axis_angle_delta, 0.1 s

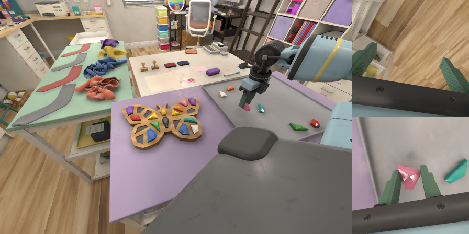R 319 -585 60, 1 0 -100, -19 -98 0, 34. L 414 335 286, 0 0 -100, 0 100 0, 110. Base. Head -43 46. Camera 197 -55 433, 51 -47 -72, -68 -73 0

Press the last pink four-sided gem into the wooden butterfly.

right position: 2.1 2.3 1.7; rotation: 0.00 0.00 -1.00 1.5; gripper: 2.4
left position: 0.0 0.0 0.0
base: 0.0 0.0 0.0
head: 0.1 0.0
